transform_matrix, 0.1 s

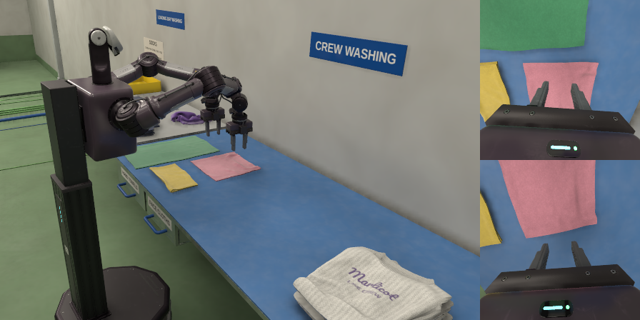R 578 -188 962, 3 3 -100, 99 -17 2, 45. L 591 37 962, 3 0 -100, 98 -19 3, 45. Base. Camera -479 -1546 1629, 57 72 -39, 79 -61 2
right matrix: 0.166 0.986 0.025 0.578 0.986 -0.166 0.026 -0.188 0.029 0.021 -0.999 0.962; gripper: 0.045
left matrix: 0.190 0.981 0.035 0.591 0.982 -0.190 -0.005 0.037 0.002 0.035 -0.999 0.962; gripper: 0.045
base: 0.000 0.000 0.000

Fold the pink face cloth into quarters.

right matrix: 0.079 0.997 0.010 0.572 0.997 -0.079 0.004 -0.185 0.004 0.009 -1.000 0.963
left matrix: 0.086 0.996 0.009 0.586 0.996 -0.086 -0.001 0.035 0.000 0.009 -1.000 0.962
